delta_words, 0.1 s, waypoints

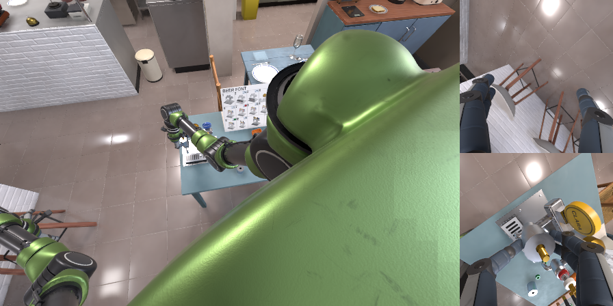R -267 849 514, 9 96 25, 29 -27 92, 39, tips 0 -28 144, 12 28 147, -12 28 147. L -780 772 49, -44 88 18, 64 45 -63, 126, tips 0 75 145, 12 -74 147, -12 -74 147. Base. Head -48 63. Camera 1816, 0 89 45, 100 0 0

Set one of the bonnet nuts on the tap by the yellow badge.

R down 1 away 2 cw 34 close 14t500515496i500487497m500486496 L right 1 tipaway 0 B501499500 E501500
